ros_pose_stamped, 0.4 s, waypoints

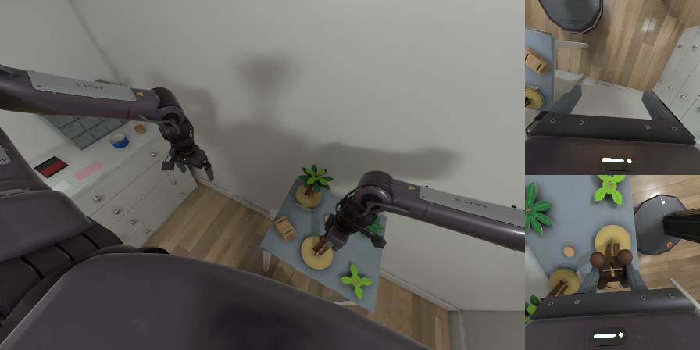R 383 -140 232, 0 0 -100, -96 30 0, 47. L 427 389 318, 0 0 -100, 0 100 0, 110. Base. Camera 126 25 844, 57 19 -80, 32 -95 0
right_pose: {position: {x: 0.3833, y: -0.1396, z: 0.2318}, orientation: {x: -0.593, y: 0.805, z: -0.002, w: 0.000}}
right_gripper: {position: 0.0468}
left_pose: {position: {x: 0.4271, y: 0.3887, z: 0.3178}, orientation: {x: 0.000, y: -1.000, z: 0.001, w: 0.001}}
left_gripper: {position: 0.1100}
base: {forward: 0.0000, left: 0.0000, turn_left: 0.000}

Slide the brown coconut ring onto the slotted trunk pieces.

right_pose: {position: {x: 0.3819, y: -0.1385, z: 0.2253}, orientation: {x: -0.594, y: 0.805, z: -0.002, w: 0.000}}
right_gripper: {position: 0.0369}
left_pose: {position: {x: 0.4274, y: 0.3886, z: 0.3175}, orientation: {x: 0.000, y: -1.000, z: 0.001, w: 0.000}}
base: {forward: -0.0001, left: 0.0002, turn_left: 0.000}
